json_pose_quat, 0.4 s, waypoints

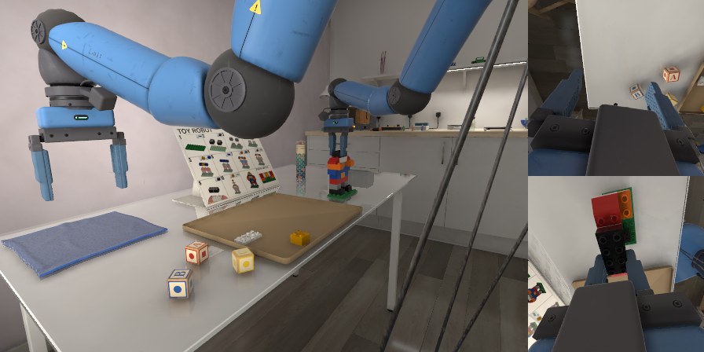R 542 -443 160, 1 0 -100, -99 -11 -1, 30. L 509 373 182, 0 0 -100, 0 -100 0, 94. Base. Camera -17 485 276, 70 -69 -19, -70 -71 -3
{"right": {"position": [0.542, -0.443, 0.160], "rotation": [0.001, -0.744, 0.668, -0.003], "gripper": 0.030}, "left": {"position": [0.509, 0.373, 0.182], "rotation": [0.000, 1.000, 0.000, 0.000], "gripper": 0.094}, "base": [0.000, 0.000, 0.000]}

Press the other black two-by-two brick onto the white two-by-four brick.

{"right": {"position": [0.542, -0.443, 0.157], "rotation": [0.000, -0.744, 0.668, -0.003], "gripper": 0.045}, "left": {"position": [0.508, 0.372, 0.183]}, "base": [0.000, 0.000, 0.001]}
